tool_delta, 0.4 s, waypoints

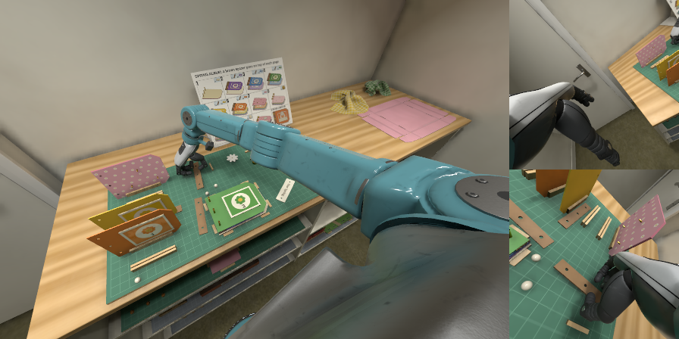R -217 503 456, 23 97 12, -91 26 -33, 14, tips 17 26 106, 17 67 108, 6 43 74. L -504 159 -102, 0 100 0, 60 0 -80, 96, tips 15 12 123, 21 -106 124, 4 -106 125. Base. Head -37 47. Camera 522, 0 73 68, 100 0 0

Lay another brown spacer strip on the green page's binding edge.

R500500508500500500499t500499500i500500500m500500499 L500500500 B500500500
